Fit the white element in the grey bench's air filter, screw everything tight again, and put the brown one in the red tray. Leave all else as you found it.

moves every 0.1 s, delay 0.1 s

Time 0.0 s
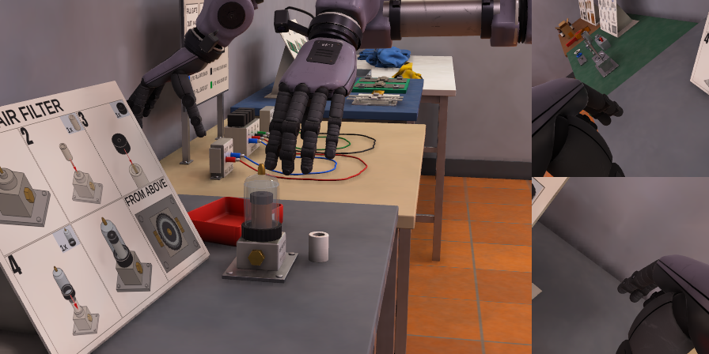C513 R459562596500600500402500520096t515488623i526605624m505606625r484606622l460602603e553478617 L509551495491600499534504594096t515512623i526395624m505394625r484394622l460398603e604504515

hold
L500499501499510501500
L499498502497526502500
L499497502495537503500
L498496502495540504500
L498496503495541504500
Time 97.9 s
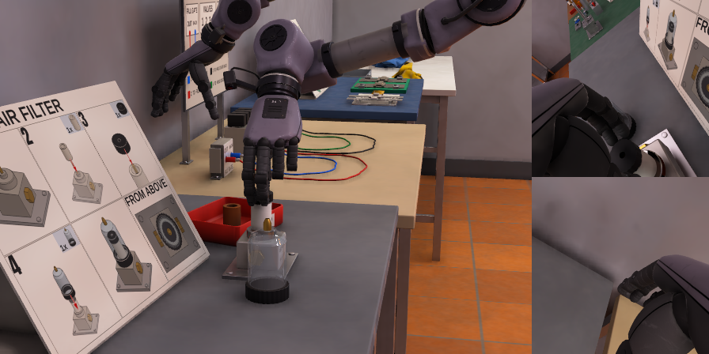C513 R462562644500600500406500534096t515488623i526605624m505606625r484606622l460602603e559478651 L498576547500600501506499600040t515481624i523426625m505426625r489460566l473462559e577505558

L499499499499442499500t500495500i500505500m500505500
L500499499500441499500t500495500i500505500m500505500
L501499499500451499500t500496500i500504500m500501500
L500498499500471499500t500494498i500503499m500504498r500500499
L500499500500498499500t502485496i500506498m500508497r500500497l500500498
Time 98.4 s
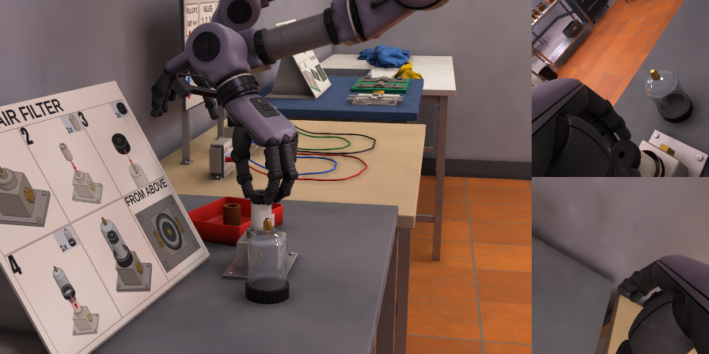C513 R462562644500600500406500534096t515488623i526605624m505606625r484606622l460602603e559478651 L498576547499600500421499561029t515475625i522432626m505431626r489460566l473462559e554500558

L500500501500528499500t503478493i499509497m500511496
L500500501500549500500t503477493i499510497m500511496r500500497l500500497
L500500501500557500500i499510497r500500497
L500499501500558500500t501479493l500500498
L500499501500558500500t501480493r500500497l500500498
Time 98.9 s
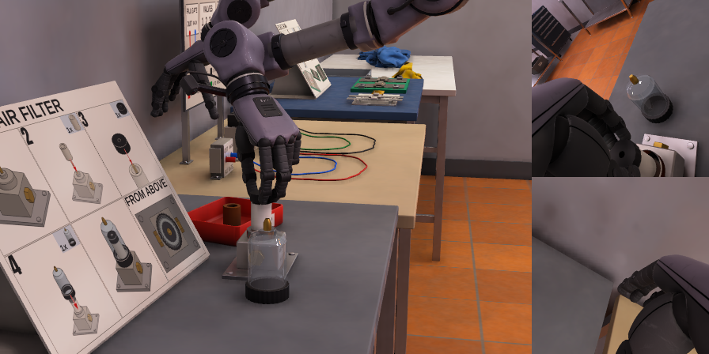C513 R462562644500600500406500534096t515488623i526605624m505606625r484606622l460602603e558478651 L498576547500600501457499590025t516473624i522433625m505433625r489460562l473462556e564503560

L500499500500559501500t501481494m500510497r500499497l500500498
L500499500500558501500
L501499500500559501500i499509498m500509497r500499498l500499498
L501499500500559501500t501482495i499508498r500499498l500499498
L501499500500558501500t501483495m500508497l500499498
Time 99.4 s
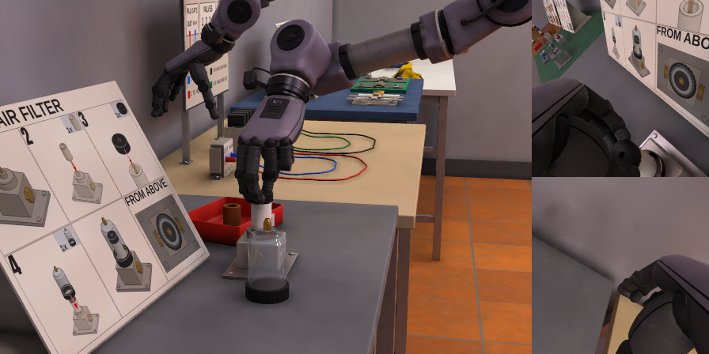C513 R462562644500600500406500534096t515488623i526605624m505606625r484606622l460602603e558478651 L498576548502600500554499584025t515473624i522433625m505433625r488459558l473462554e588505553

L500500500501559501500r500499499l500499498
L500500500501558501500t500484495i499508498r500499499
L500499499501554501500l500499499
L500499499501552501500
L500499499501551500500t501482495
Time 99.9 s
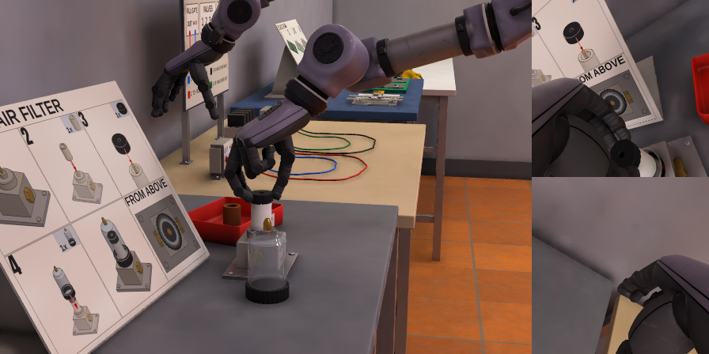C513 R462562644500600500406500534096t515488623i526605624m505606625r484606622l460602603e558478651 L499576548501600499600499499025t515473624i522433625m505433625r488457556l472461551e598502534

L500499499501553500500t501481494m500509497
L500499499501556500500
L500499499501557500500
L499499499501559499500
L499499499501559499500
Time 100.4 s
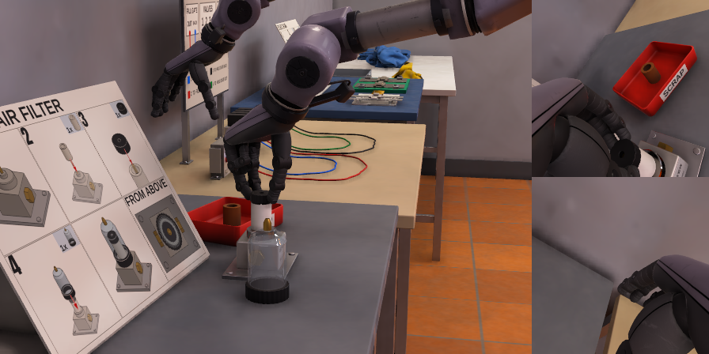C513 R462562644500600500406500534096t515488623i526605624m505606625r484606622l460602603e559478651 L499576547499600498558499419025t515473624i522433625m505433625r488457556l472460551e585497515

L499499499501559499500
L499499500501558499500
L499499500500559499500i499509497
L499499500500559499500
L499499500500558499500
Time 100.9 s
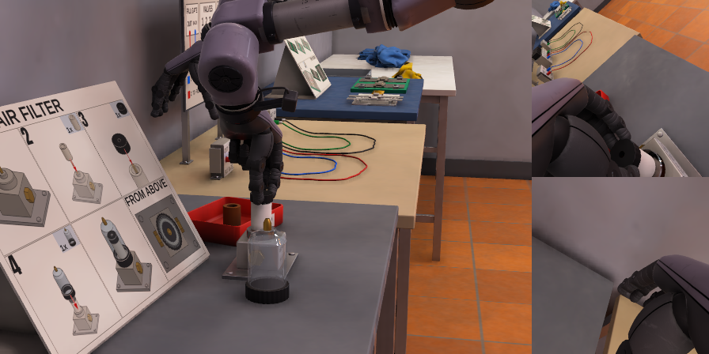C513 R462562644500600500406500534096t515488623i526605624m505606625r484606622l460602603e559478651 L499576547499600500461499408025t515473624i522433625m505433625r488457556l472460551e560497523

L499499500499558499500t501484495i499508498m500508497
L499499501499558499500t500493499i500503500m500504499
L499499501499557499500t500501500i500499500m500499500
L499499501499541499500
L500499501499519499500i500499500m500499500
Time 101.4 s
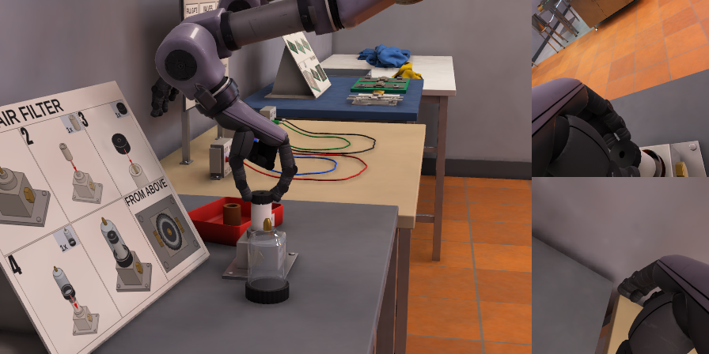C513 R462562644500600500406500534096t515488623i526605624m505606625r484606622l460602603e559478651 L498576547499600501401499484027t515474624i522432625m505432625r488457556l472460551e546497546

L500499500499504500500t500500499m500499500
Lt500502500i500498500m500498500
L500500500t500504500i500496500m500495500
Lm500496500
L500500500500499500500r500501503l500501503
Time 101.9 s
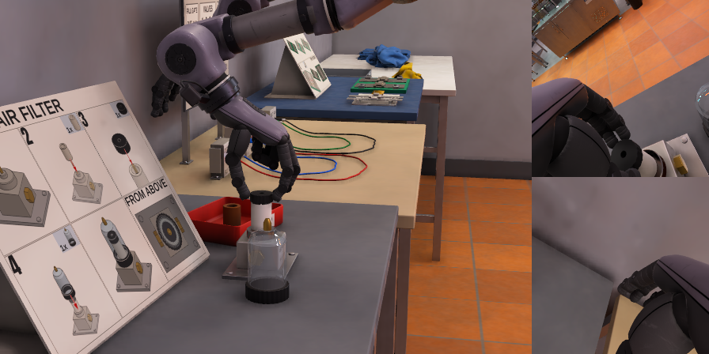C513 R462562644500600500406500534096t515488623i526605624m505606625r484606622l460602603e558478651 L498576547500600501400500501033t515476624i523429625m505429625r488457556l472460551e546497550

L500500500500482500500t500502500r500501505l501502505
L501501499500460500500t500502501i500499500r500501505l501502506
L501500498500445500500r500501506l500501505
L501500499500442500500r500501505
L501500501501440500500r500501504l500500502
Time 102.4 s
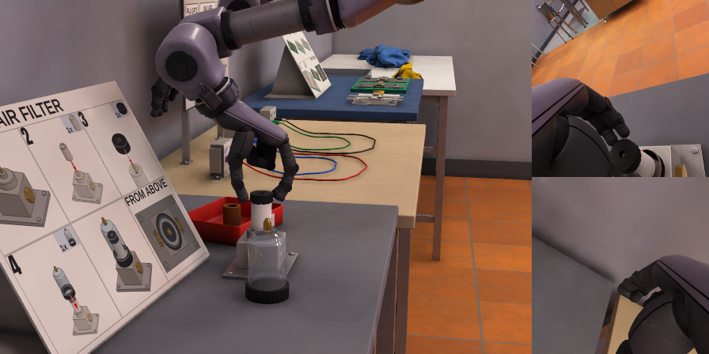C513 R462562644500600500406500534096t515488623i526605624m505606625r484606622l460602603e558478651 L498576547499600499410499457039t515480624i523426625m505426625r489459562l473462557e548497541

L501499501501442500500
L501499501502442500500l500500501
L501500501502441500500
L501500501501441501500
L501499501501441501500
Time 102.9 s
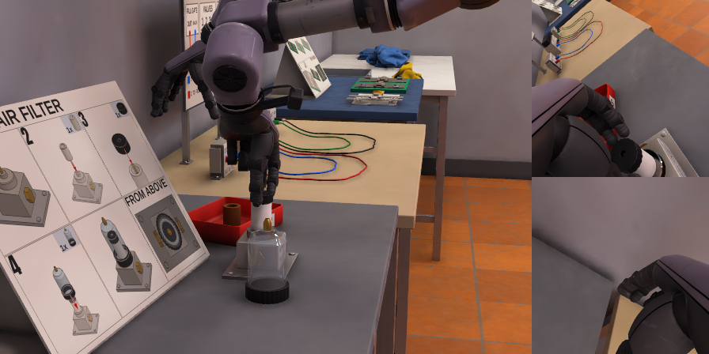C513 R462562644500600500406500534096t515488623i526605624m505606625r484606622l460602603e558478651 L499576547500600499490499400040t515481625i523426625m505426625r489460566l473462559e566496518

L501499502501441501500
L500500502501442501500
L500500502500442502500
L500499502500445502500
L499499502500448502500
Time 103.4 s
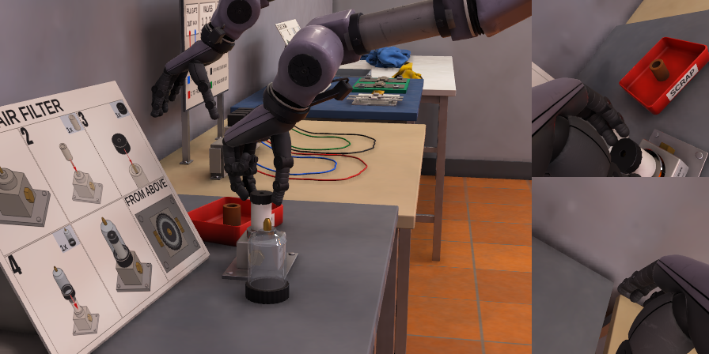C513 R462562644500600500406500534096t515488623i526605624m505606625r484606622l460602603e558478651 L499576547502600499580498440040t515481625i523426625m505426625r489460566l473462559e590498519

L499500502500449501500
L499500502499448501500
L499500501499446501500
L498499501499443501500
L499500500499441500500
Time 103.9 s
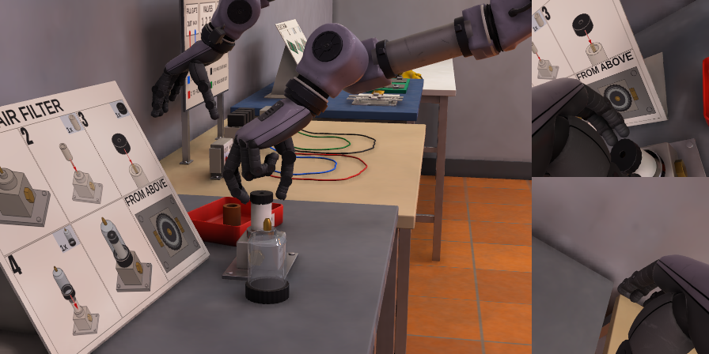C513 R462562644500600500406500534096t515488623i526605624m505606625r484606622l460602603e558478651 L499576548501600501596499527040t515481625i523426625m505426625r489460566l473462559e598503539

L498499501499440500500
L499499500499442500500
L499499500499441500500
L499500499499442499500
L499499500499442499500t500496500i500502500m500503500
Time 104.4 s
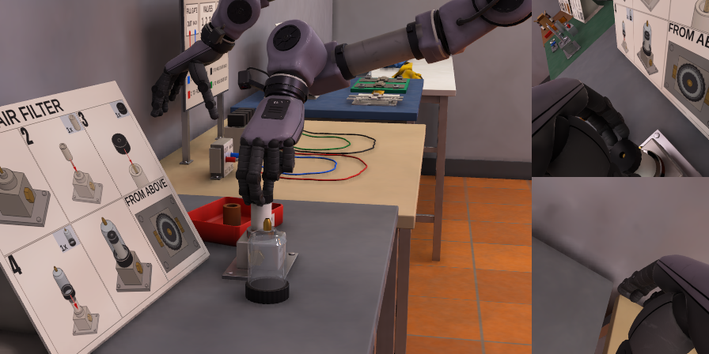C513 R462562644500600500406500534096t515488623i526605624m505606625r484606622l460602603e559478651 L498576547500600501527499596040t515481625i523426625m505426625r489460566l473462559e582505556

L499499499499442499500t500494500i500504500m500505500
L500499499500442499500m500505500
L500499499500442499500t500495500i500504500m500505500
L500499500500451498500i500504500m500501500
L500498500500471498500t500500499m500499500
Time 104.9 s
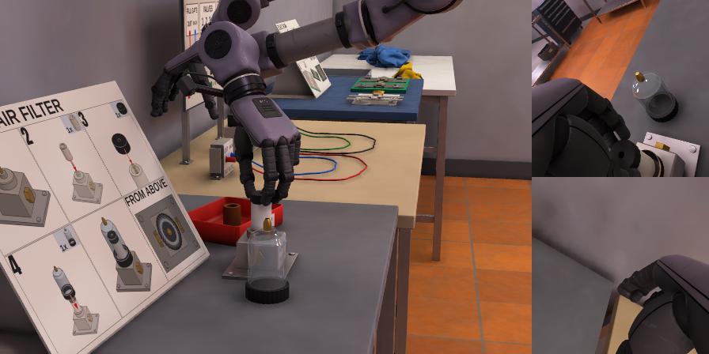C513 R462562644500600500406500534096t515488623i526605624m505606625r484606622l460602603e559478651 L498576547499600501432499573030t515475625i523430625m505431625r489460566l473462559e557501559

L500499500500498499500t501490497i500503499m500506498l500500499
L501500501500528500500t502479494i499508498m500513496r500500497l500500497
L500501502500547500500t502477493i499508497m500513495
L501500501500556500500i499509498r500500497
L501500501500559500500t501478493m500513495r500500497l500500498
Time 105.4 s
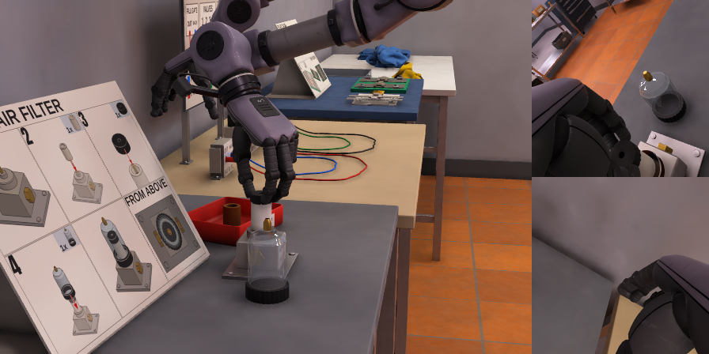C513 R462562644500600500406500534096t515488623i526605624m505606625r484606622l460602603e558478651 L498576547500600501439499579025t516472624i522433625m505432625r489460563l473462557e558501560

L501500501500558500500t501477492i499510497l500500498
L501500501499560500500t501478493i499509498r500500497l500500498
L501500500499560501500t500480494i499508498m500511496r500499497l500499498
L501500500500559501500t500481494i500507498l500499498
L501500500500559501500t500483495i500506498m500510496r500499498l500499498
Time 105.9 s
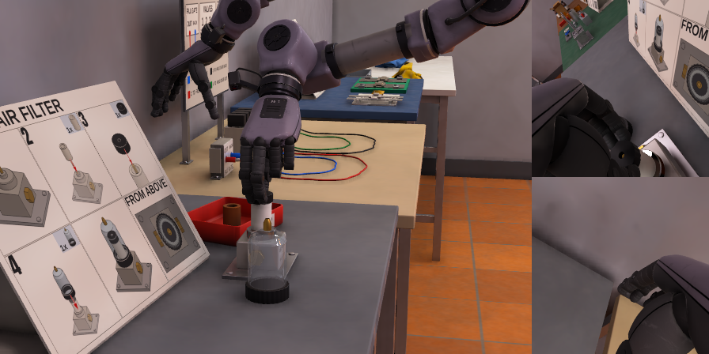C513 R462562644500600500406500534096t515488623i526605624m505606625r484606622l460602603e558478651 L498576548501600500536499593025t516472624i522433625m505432625r489460559l473462554e584505556

L501500499500558501500t500484496m500509497r500499498l500499498
L502500499501559501500t500485496i500505499
L501500499501557501500r500499499l500499499
L501500498500555501500r500499499l500499499
L500500498500553501500
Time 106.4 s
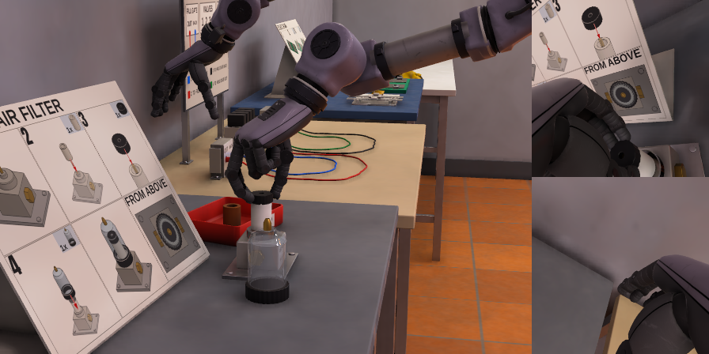C513 R462562644500600500406500534096t515488623i526605624m505606625r484606622l460602603e558478651 L499576548501600500598499519025t515473624i522433625m505432625r488458556l472461552e598503538

L500500498500552500500
L500500498501551500500
L500500498501553500500
L499500498501556500500
L499500499501558500500
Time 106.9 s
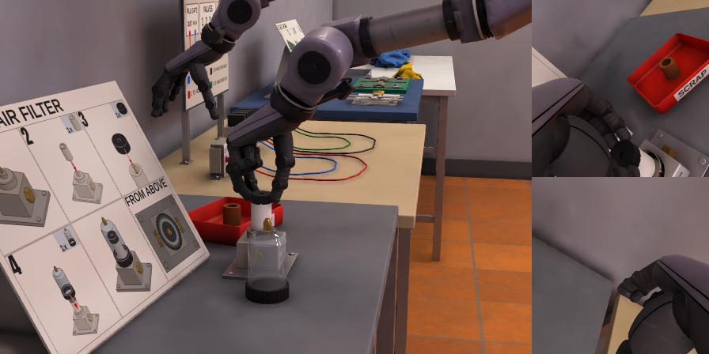C513 R462562644500600500406500534096t515488623i526605624m505606625r484606622l460602603e559478651 L499576548500600499575499434025t515473624i522433625m505432625r488457556l472460551e590498518

L499500499501558499500
L498500499501559499500
L498500499501559499500
L498500500500559500500
L498500500500559499500
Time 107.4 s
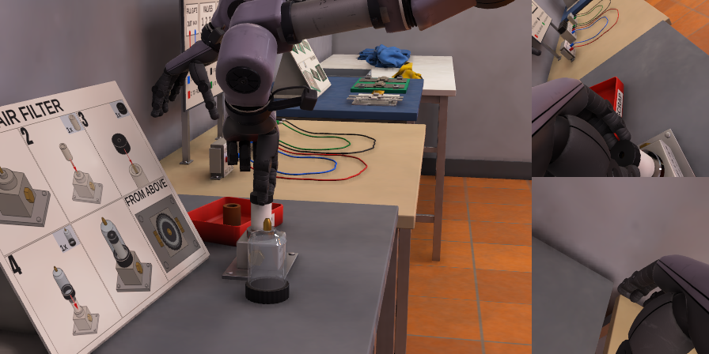C513 R462562644500600500406500534096t515488623i526605624m505606625r484606622l460602603e559478651 L499576547499600499483499402025t515473624i522433625m505432625r488457556l472460551e565496519

L498500500500558499500
L498500501500558499500t499486496m500509497
L499500501499559499500t500494499i500502500m500504499
L499500502499559499500t501500500i500499500m500501500
L499500502499543499500t500501500m500499500
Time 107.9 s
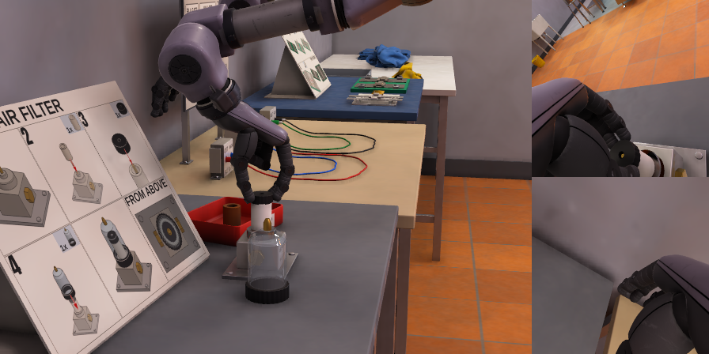C513 R462562644500600500406500534096t515488623i526605624m505606625r484606622l460602603e559478651 L498576546499600501407499463026t515473624i522433625m505431625r488457556l472460551e547497541

L500500502499521499500i500499500
L500500500499506500500t499500500m500499500
Lt499501500i500498500m500498500
L500500500500500500500t499506500i500495500m500495500r500501502l500501501
Lt499507500i500495500m500496500r500501505l500501504
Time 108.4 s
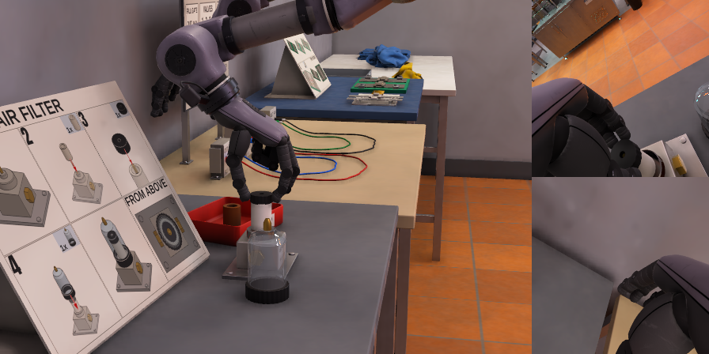C513 R462562644500600500406500534096t515488623i526605624m505606625r484606622l460602603e558478651 L498576547500600500400500501030t516475624i522430625m505430625r488457556l472460551e546497550

Lt500505500r500503506l501503505
L500500500500492500500t500501500i500499500r500502507l501502506
L500500500500472500500r500501505
L501500499500455500500r500500504l500500503
L501500498500447500500
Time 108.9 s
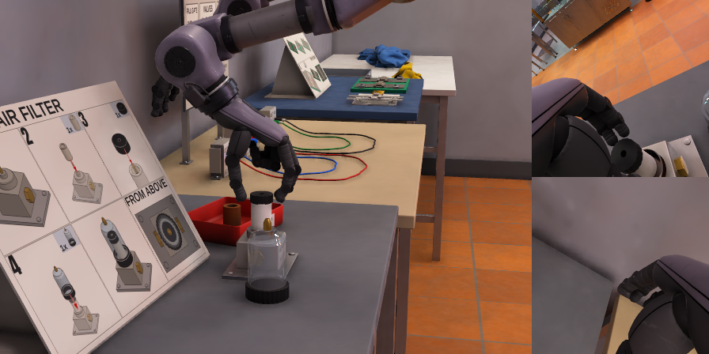C513 R462562644500600500406500534096t515488623i526605624m505606625r484606622l460602603e558478651 L498576547500600500401500485040t515481624i523426625m505426625r489460564l473463557e545496547

L502500500501445500500
L501500501501445500500l500500501
L501500501501444500500
L501500500501445500500
L502500500501445501500
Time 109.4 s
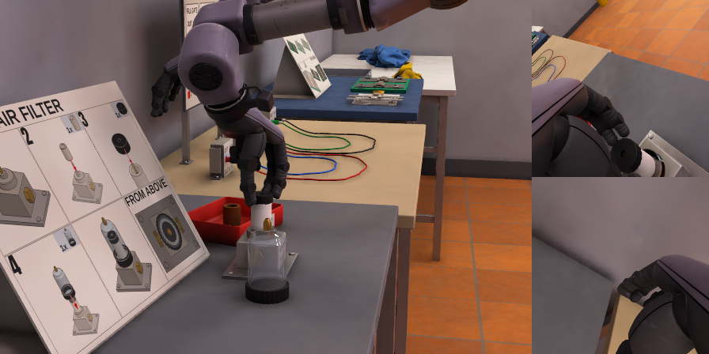C513 R462562644500600500406500534096t515488623i526605624m505606625r484606622l460602603e558478651 L498576547500600499455499411040t515480624i523426625m505426625r489460566l473463559e558497525

L502500501501446501500
L501500502501445501500
L500500502501445501500
L500500501501444501500
L501500501500445501500
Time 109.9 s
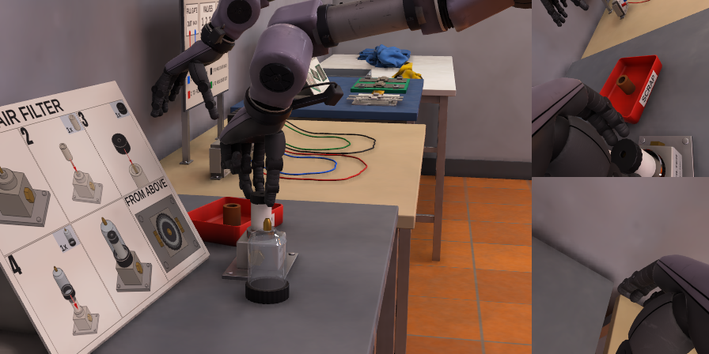C513 R462562644500600500406500534096t515488623i526605624m505606625r484606622l460602603e558478651 L499576547501600499548498412040t515480624i523426625m505426625r489460566l473463560e581496514

L500499501500446502500
L499499502500447502500
L499500502499448501500
L499500502499447501500
L499500502499445501500
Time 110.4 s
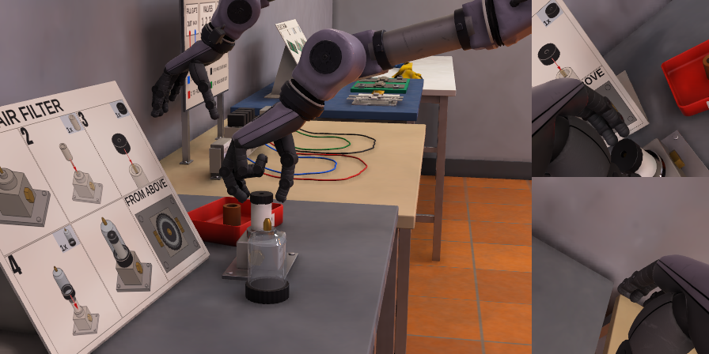C513 R462562644500600500406500534096t515488623i526605624m505606625r484606622l460602603e558478651 L499576547501600501599499487040t515480624i523426625m505426625r489460566l473463560e597501530

L499500501499444501500
L499500500499444500500
L499499500499445500500
L499499500498445500500
L499499500498444500500
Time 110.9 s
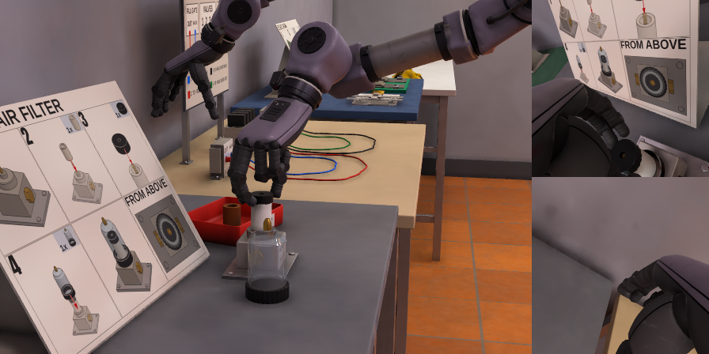C513 R462562644500600500406500534096t515488623i526605624m505606625r484606622l460602603e559478651 L498576548501600502568499574040t515480624i523426625m505426625r489460566l473463560e592505550

L499500500499444499500t500498500i500502500m500503500
L499499500500445499500t500495500i500504500m500505500
L500499499499446499500t500495500i500504500m500505500
L500499499499445499500t500495500i500504500m500505500
L500499500499450499500t500496500i500504500m500504500
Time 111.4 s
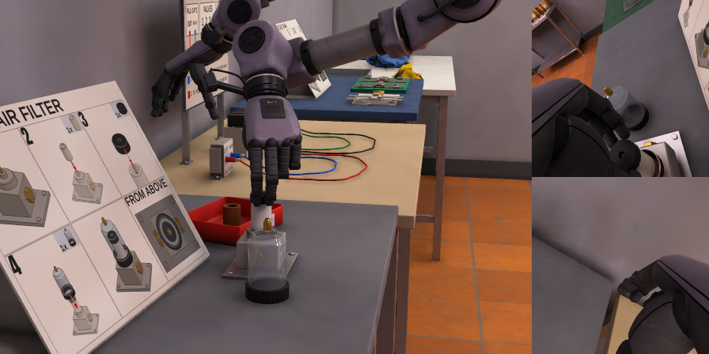C513 R462562644500600500406500534096t515488623i526605624m505606625r484606622l460602603e559478651 L498576547499600501477499597032t515477624i523429625m505430626r489460566l473463560e569504560

L500499499500469499500t500499500i500502500m500501500
L500499500500493499500t501487497i500505499m500508497r500500499l500500499
L501500501500523499500t502476492i499510497m500514494r500500497l500500497
L501500502500545499500t503473491i499511497m500514494
L501500501500556500500t502477492i499511497m500515494r500500497
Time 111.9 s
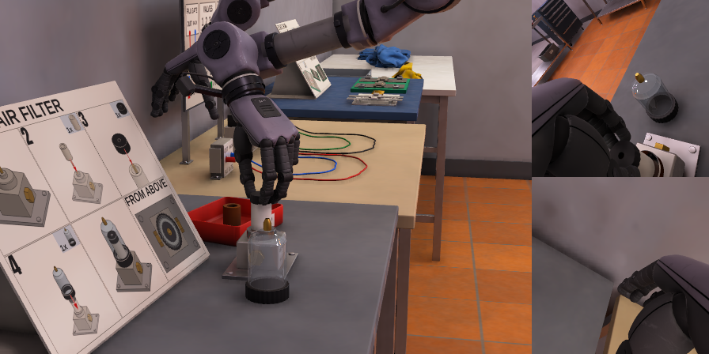C513 R462562644500600500406500534096t515488623i526605624m505606625r484606622l460602603e559478651 L498576547500600500446499584025t515472624i522433625m505432626r489460565l473463558e561502560

L501500501500559500500t501479493m500514495r500500497l500500498
L501500501499559500500t500481494i499509498m500513496l500500498
L501500500499559501500t500483495i499508498m500512496r500500497l500500498
L502500500500559501500t500484496i500507499m500510497r500499497l500500498
L502500500500559500500t500486496i500505499m500509497l500499498
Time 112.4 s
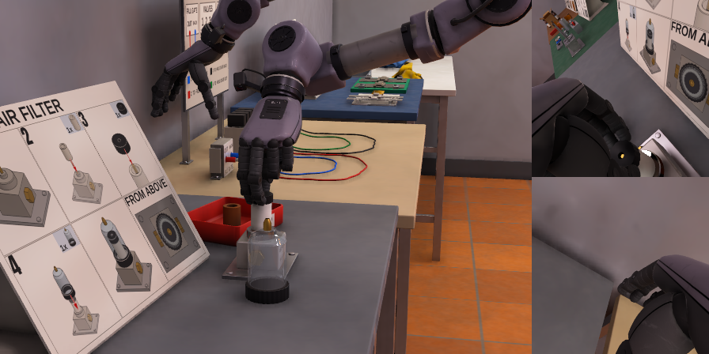C513 R462562644500600500406500534096t515488623i526605624m505606625r484606622l460602603e558478651 L498576548501600500543500590025t515473624i522434625m505432626r489460560l473463555e585505555

L502500499500560500500t500487497m500508497r500499498l500499498
L502500499501559501500t500489497i500504499m500507497r500499498l500499498
L501500499501556501500t500490498i500503499m500507498
L501500499500554501500t499491498r500499499l500499499
L501500498500552500500t499490498r500499499
